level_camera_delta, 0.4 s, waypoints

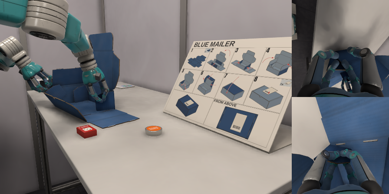R -177 194 879, 26 95 15, -92 20 33, 1, tips 0 -7 121, 7 0 122, 0 7 124, -7 0 121. L -436 168 991, 48 84 26, -16 -21 97, 32, tips 0 31 124, 14 0 119, 0 -14 118, -13 0 118. Base. Camera 244, 0 21 98, 100 2 0

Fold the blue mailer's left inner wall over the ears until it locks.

R497509500498499502499t500525481i465500466m500463463r533500469 L512496500508503494532t500507499i525500504m500474505r471500505
